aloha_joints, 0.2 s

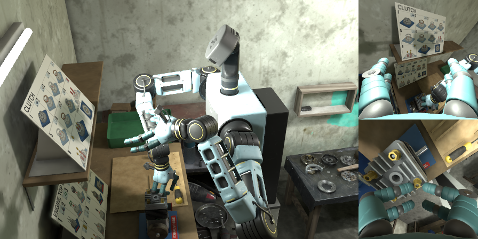R joints 89 10 -113 108 85 -64 -131, 309 40 204, -7 6 -100, -64 -77 0, 13, tips 19 -15 109, 19 14 109, -19 14 109, -19 -14 109. L joints 11 70 41 143 -80 68 -58, 385 204 640, 74 -59 -32, -54 -81 24, 112, tips 19 66 131, 19 -66 131, -19 -66 131, -19 66 131. Torso joints 866. Base. Camera 399 1167 1305, -11 -83 -55, -99 16 -3
[0.195, 1.220, 0.710, 2.503, -1.393, 1.190, -1.008, 1.00, 0.019, 0.066, 0.131, 0.019, -0.066, 0.131, -0.019, -0.066, 0.131, -0.019, 0.066, 0.131, 1.559, 0.168, -1.971, 1.887, 1.492, -1.124, -2.290, 0.12, 0.019, -0.015, 0.109, 0.019, 0.014, 0.109, -0.019, 0.014, 0.109, -0.019, -0.014, 0.109, 0.866, 0.000, 0.000, 0.000]

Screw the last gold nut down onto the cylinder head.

[0.195, 1.220, 0.710, 2.503, -1.394, 1.191, -1.008, 1.00, 0.019, 0.066, 0.131, 0.019, -0.066, 0.131, -0.019, -0.066, 0.131, -0.019, 0.066, 0.131, 1.561, 0.166, -1.970, 1.887, 1.499, -1.128, -2.349, 0.12, 0.019, -0.015, 0.109, 0.019, 0.014, 0.109, -0.019, 0.014, 0.109, -0.019, -0.014, 0.108, 0.866, 0.000, 0.000, 0.000]
